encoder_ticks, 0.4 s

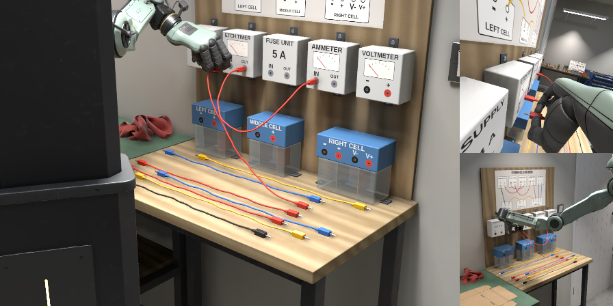R joints 25 52 50 -56 -108 120, 610 -458 259, 2 -46 -89, -88 -44 20, 0, tips 23 42 128, 25 68 130, 8 54 76, -13 52 67. Torso joints 758. Base. Camera -955 -41 592, 91 -26 -33, -27 -96 0
2327,2637,2611,1416,814,3409,0,23,42,128,25,68,130,8,54,76,-13,52,67,758,0,0,2048

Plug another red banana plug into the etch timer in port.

2328,2642,2601,1417,820,3413,0,23,48,125,26,60,125,8,54,75,-13,52,66,758,0,0,2048
